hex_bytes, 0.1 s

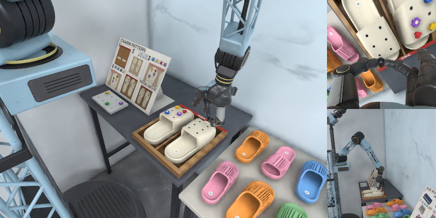R 193 507 600, -11 99 3, -18 -5 98, 12, tips 0 -20 158, 30 101 173, 0 16 160, -30 101 173. Camera 1399, 1 61 80, 100 -1 0

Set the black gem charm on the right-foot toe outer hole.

8027FD82C800800800FFF800800800800800800800800800800800800
